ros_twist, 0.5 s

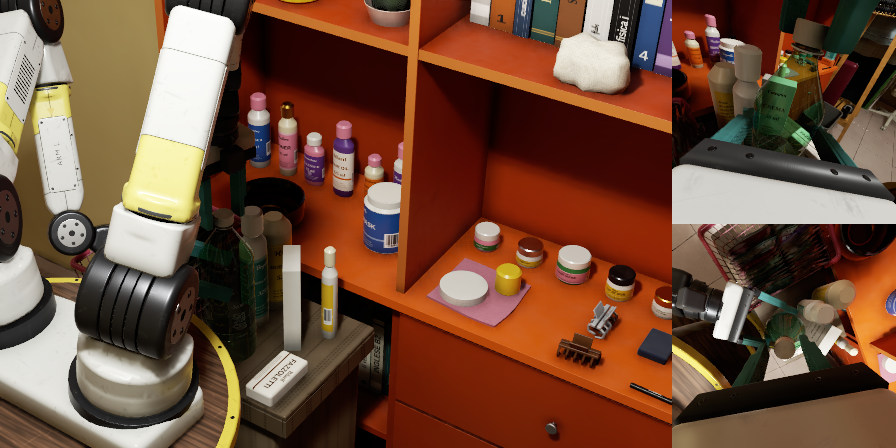R 466 26 942, -1 0 -100, 97 -26 -1, 52. L 463 27 819, 57 -73 -37, -79 -61 0, 91. Camera -690 -947 1954, 69 45 -57, 55 -83 1

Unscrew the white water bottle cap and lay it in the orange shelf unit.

right_twist: {linear: {x: 0.000, y: 0.000, z: 0.000}, angular: {x: 0.00, y: 0.00, z: 0.00}}
right_gripper: {position: 0.013}
left_twist: {linear: {x: 0.000, y: 0.000, z: 0.000}, angular: {x: 0.00, y: 0.00, z: 0.00}}
left_gripper: {position: 0.081}
